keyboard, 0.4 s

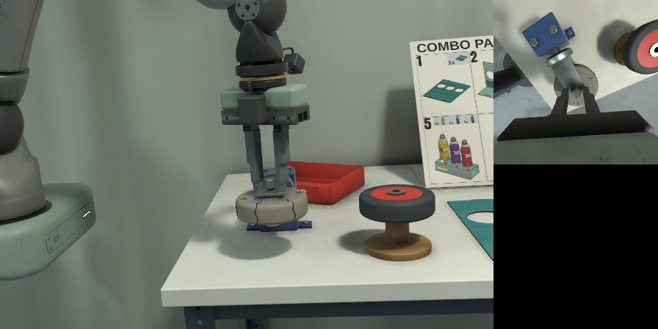R 16 189 779, 0 100 0, 87 0 -49, 28. Camera 304, -2 22 98, 100 8 0

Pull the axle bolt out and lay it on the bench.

> x28
